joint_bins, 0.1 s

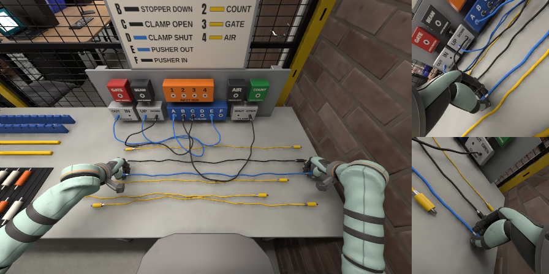R joints -1 18 22 124 57 -101 22, 385 -390 13, 0 -6 -100, 100 1 0, 8, tips 13 28 105, 21 48 106, 6 50 106. L joints 0 53 -14 132 47 -87 67, 380 306 13, 1 5 -100, -100 -1 -1, 10, tips 13 -27 104, 21 -50 106, 5 -49 106. Torso joints 252. Base. Head 0 45. Camera 131 0 552, 62 0 -78, 0 -100 0

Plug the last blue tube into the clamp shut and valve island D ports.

128 128 128 128 128 128 128 0 128 132 127 128 128 128 128 126 127 128 128 128 128 128 128 128 0 128 130 128 128 129 128 128 126 128 128 128 128 128 128 128
